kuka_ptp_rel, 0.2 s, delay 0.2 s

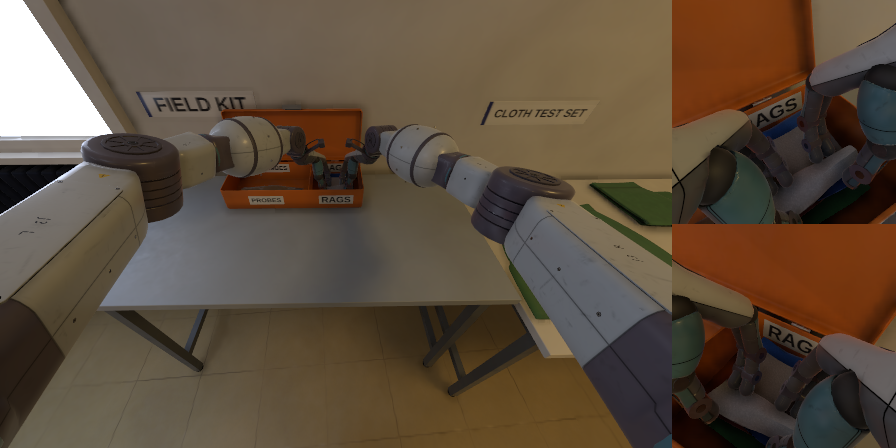R joints 98 16 -84 44 86 -49 22, 982 -36 883, -20 29 -93, 97 17 -15, 29, tips 21 33 153, 30 82 154, 6 83 155. L joints 106 17 -106 45 107 -42 21, 976 43 881, -22 -30 -93, -97 17 17, 29, tips 21 -33 154, 30 -83 155, 6 -83 155. Torso joints 482. Base. Head 0 45. Camera 196 0 1448, 71 0 -71, 0 -100 0

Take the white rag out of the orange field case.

R: PTP_REL {A1 -0.02, A2 0.07, A3 -0.01, A4 0.15, A5 -0.05, A6 0.01, A7 0.10}
R: GRIP(16.8)
R: SET_thumb({thumb_x 0.6, thumb_y 4.4, thumb_z -1.2})
R: SET_index({index_x 0.0, index_y -2.7, index_z -0.3})
R: SET_middle({middle_x 0.0, middle_y -1.5, middle_z -0.3})
L: PTP_REL {A1 0.04, A2 0.03, A3 -0.02, A4 0.10, A5 -0.04, A6 0.00, A7 0.09}
L: GRIP(24.3)
L: SET_thumb({thumb_x 0.1, thumb_y 1.3, thumb_z 0.5})
